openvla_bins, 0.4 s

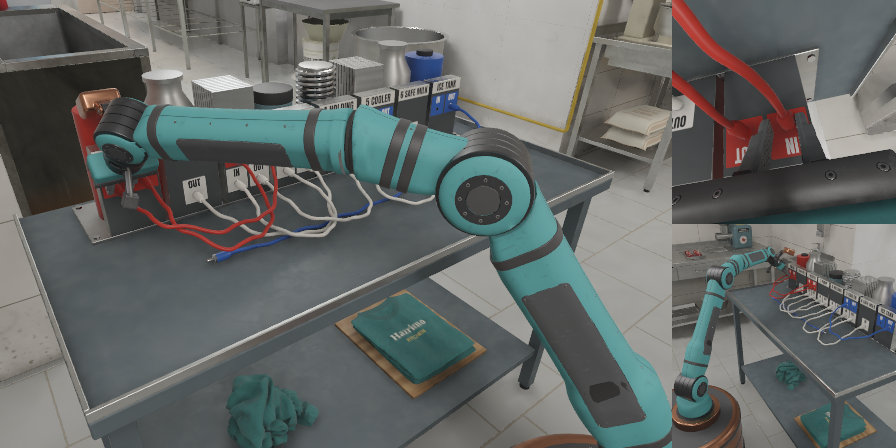R -425 -75 975, -43 32 84, -80 29 -52, 28. Camera 568, 2 -86 -51

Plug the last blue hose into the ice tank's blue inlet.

183 107 128 128 141 136 65
